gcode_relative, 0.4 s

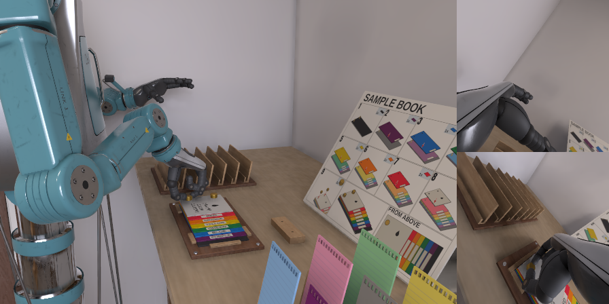R 319 -32 27, 0 0 -100, 94 34 0, 4, tips 17 33 106, 18 59 108, 7 45 63. L 347 293 241, 54 -84 -6, -80 -49 -34, 96, tips 15 12 123, 21 -106 124, 4 -106 125. Base. Camera 151 -943 384, 27 93 -25, 96 -28 -1

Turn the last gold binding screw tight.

T1 G91 G1 X0.9 Y1.4 Z2.0 A-0.1 B0.0 C40.6 S6.9
T1 M100 (thumb) -1.1 -9.5 3.6
T1 M100 (index) -1.1 8.8 3.2
